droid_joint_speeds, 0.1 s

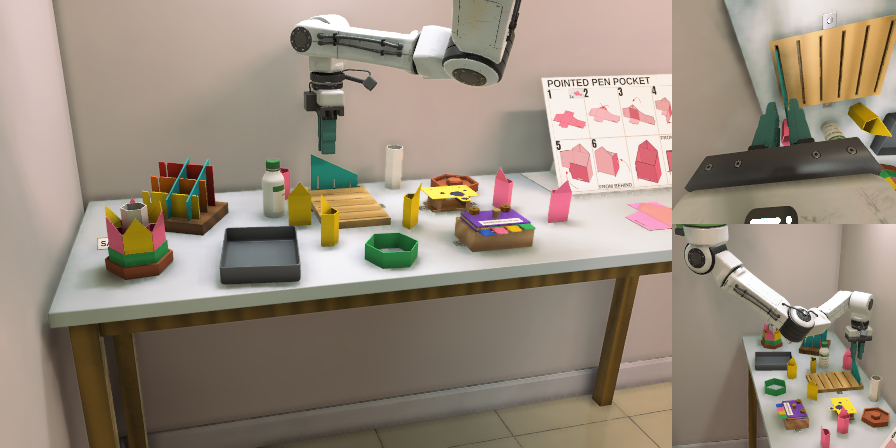R joints -109 -56 97 85 56 -93 -43, 806 -316 107, 0 0 -100, -80 60 0, 17. Torso joints 440. Base. Camera -3 646 443, 58 -72 -38, -77 -63 1

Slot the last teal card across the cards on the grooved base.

[-0.02, 0.02, -0.02, -0.06, -0.02, 0.06, -0.02, 0.82, 0.000, 0.000, 0.000, 0.00]
